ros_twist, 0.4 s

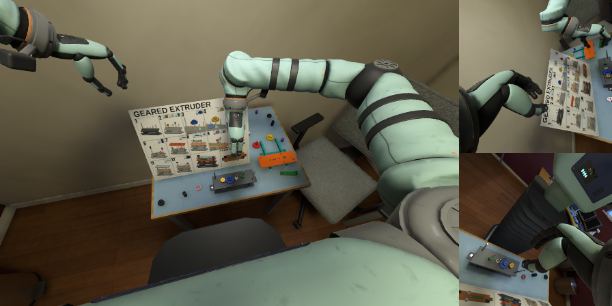R 371 -104 258, 0 0 -100, -96 29 0, 33, tips 13 17 104, 20 63 106, 6 63 106. L 464 161 437, 1 0 -100, -66 75 -1, 20, tips 13 -23 105, 20 -56 105, 5 -56 105. Base. Head -13 54. Camera 98 -14 679, 51 -13 -85, -22 -98 2

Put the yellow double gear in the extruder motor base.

right_twist: {linear: {x: 0.094, y: -0.126, z: -0.094}, angular: {x: -0.01, y: 0.00, z: -1.48}}
right_gripper: {position: 0.034}
right_thumb: {thumb_x: 0.000, thumb_y: 0.000, thumb_z: 0.000}
right_index: {index_x: 0.000, index_y: 0.000, index_z: 0.000}
right_middle: {middle_x: 0.000, middle_y: 0.000, middle_z: 0.000}
left_twist: {linear: {x: 0.000, y: -0.002, z: 0.000}, angular: {x: 0.00, y: 0.00, z: 0.00}}
left_gripper: {position: 0.021}
left_thumb: {thumb_x: 0.000, thumb_y: 0.000, thumb_z: 0.000}
left_index: {index_x: 0.000, index_y: 0.000, index_z: 0.000}
left_middle: {middle_x: 0.000, middle_y: 0.000, middle_z: 0.000}
cmd_vel: {linear: {x: 0.000, y: 0.000}, angular: {z: 0.000}}
head: {pan: 0.00, tilt: 0.00}
